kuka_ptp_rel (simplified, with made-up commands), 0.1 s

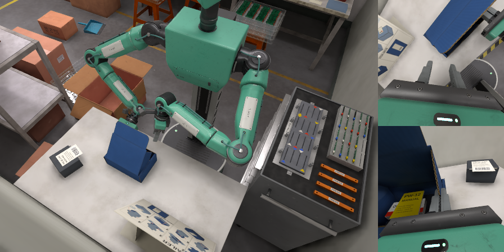R joints 26 59 -89 116 -56 -74 116, 475 -298 105, 98 -7 -19, -7 -100 1, 2. L joints 71 12 -87 119 53 -95 40, 437 -74 259, 32 -13 -94, -85 -47 -22, 41. Torso joints 761. Base. Camera 955 277 1249, -53 -19 -82, -41 91 5

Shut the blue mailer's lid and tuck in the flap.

R: GRIP(0.0)
L: PTP_REL {A1 1.46, A2 -1.40, A3 0.79, A4 -1.87, A5 3.39, A6 -0.81, A7 -3.88}
L: GRIP(72.5)
